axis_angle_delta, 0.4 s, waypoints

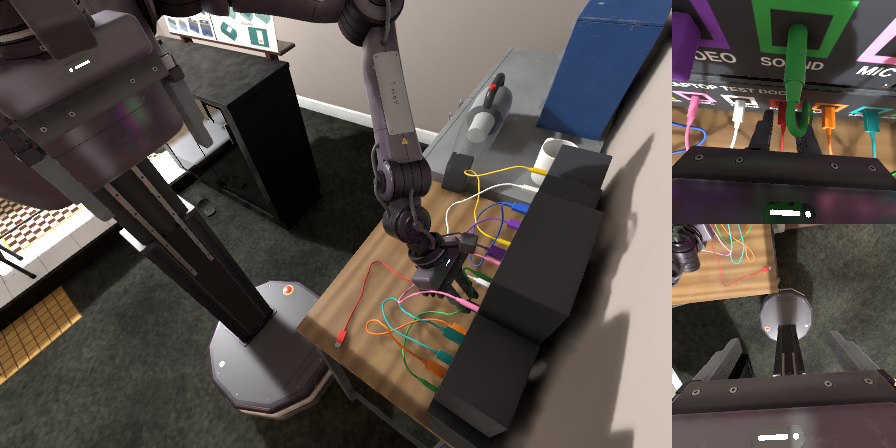R 308 -5 495, 0 0 -100, 0 -100 0, 110. L 586 249 75, 64 2 -77, 3 -100 -1, 26. Base. Camera 627 -61 676, -49 41 -77, 77 61 -16

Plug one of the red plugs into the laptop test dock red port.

right position: 0.0 0.0 0.0; rotation: -0.01 1.00 -0.07 0.1
left position: -5.6 0.1 2.9; rotation: -0.07 0.09 -0.99 6.3; gripper: 0.0
base: 0.0 0.0 0.0
